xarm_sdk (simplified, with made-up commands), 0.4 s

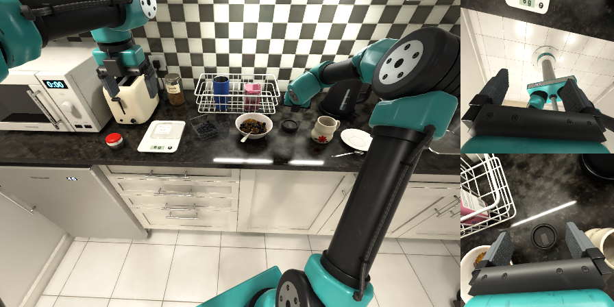R 624 -588 134, 54 -41 -73, -60 -80 0, 94. L 581 13 347, 0 0 -100, -43 -90 0, 94. Camera 44 -32 593, 64 -28 -71, -40 -92 0
right.set_servo_cartesian([623.9, -587.7, 134.3, 179.9, -42.8, -37.1])
right.set_gripper_position(846)
left.set_servo_cartesian([580.6, 13.1, 347.0, 180.0, 0.0, -25.5])
left.set_gripper_position(850)

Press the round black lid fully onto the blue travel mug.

right.set_servo_cartesian([617.4, -595.4, 100.3, 179.8, -42.8, -37.8])
left.set_servo_cartesian([580.9, 13.3, 346.9, 180.0, 0.0, -25.5])
